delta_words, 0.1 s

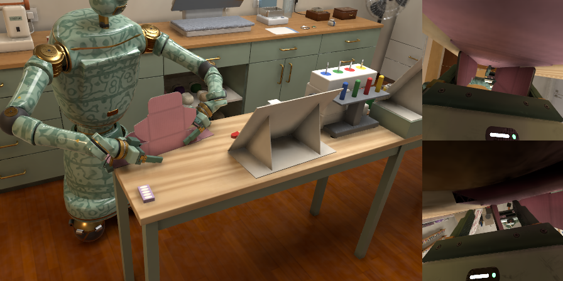R -173 738 1106, 71 44 54, -61 0 79, 84. L -90 732 1234, -68 50 -53, 61 0 -79, 104. Base. Camera 1515, 3 52 85, 100 -5 0

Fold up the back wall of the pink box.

R down 2 near 1 tipaway 0 open 26 L down 1 tipaway 0 close 5 B500500500
